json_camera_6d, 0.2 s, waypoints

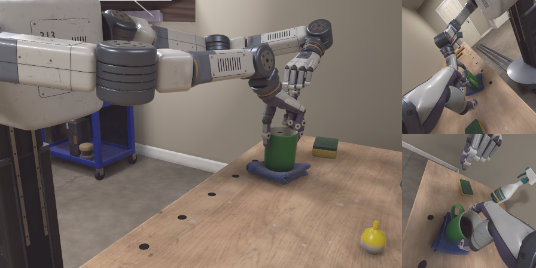R 196 11 979, -1 95 31, 87 -14 48, 71, tips 15 7 125, 24 92 126, 6 92 125, -10 42 56, -22 42 51. L 252 -103 1111, -15 98 10, 57 0 82, 21, tips 15 -22 124, 15 -72 125, 6 -43 74, -10 -40 66, -21 -39 60. Base. Camera 404, 1 -95 -31
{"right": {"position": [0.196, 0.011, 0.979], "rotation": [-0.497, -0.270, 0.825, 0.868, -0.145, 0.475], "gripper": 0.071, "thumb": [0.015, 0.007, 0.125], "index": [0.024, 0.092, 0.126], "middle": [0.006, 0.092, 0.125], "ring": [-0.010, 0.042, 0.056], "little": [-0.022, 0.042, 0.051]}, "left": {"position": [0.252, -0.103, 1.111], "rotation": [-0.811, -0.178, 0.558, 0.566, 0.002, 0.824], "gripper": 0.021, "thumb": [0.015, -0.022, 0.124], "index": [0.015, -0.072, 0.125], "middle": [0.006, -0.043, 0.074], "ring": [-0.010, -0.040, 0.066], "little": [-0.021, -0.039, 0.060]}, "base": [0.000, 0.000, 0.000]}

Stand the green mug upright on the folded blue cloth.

{"right": {"position": [0.196, 0.010, 0.978], "rotation": [-0.489, -0.274, 0.828, 0.872, -0.143, 0.468], "gripper": 0.066, "thumb": [0.015, 0.006, 0.125], "index": [0.024, 0.093, 0.126], "middle": [0.006, 0.093, 0.125], "ring": [-0.010, 0.043, 0.056], "little": [-0.022, 0.042, 0.050]}, "left": {"position": [0.252, -0.104, 1.111], "rotation": [-0.806, -0.175, 0.565, 0.575, -0.005, 0.818], "gripper": 0.021, "thumb": [0.015, -0.022, 0.124], "index": [0.014, -0.073, 0.126], "middle": [0.006, -0.044, 0.074], "ring": [-0.010, -0.040, 0.066], "little": [-0.021, -0.039, 0.060]}, "base": [0.000, 0.000, -0.001]}
